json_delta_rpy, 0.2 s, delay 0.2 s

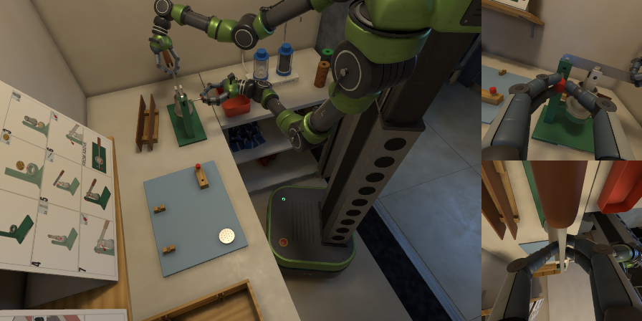R 692 -259 244, -34 41 -85, -86 -49 11, 2, tips 0 -11 144, 12 8 146, -12 8 146. L 538 -145 214, 86 51 -2, 50 -85 18, 5, tips 0 12 145, 12 -9 146, -12 -12 146. Base. Camera 293 754 993, 7 -60 -80, -100 -9 -2

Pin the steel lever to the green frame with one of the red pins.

{"right": {"position": {"x": 0.2, "y": 0.2, "z": -6.2}, "grip": 0.00}, "left": {"grip": 0.00}}
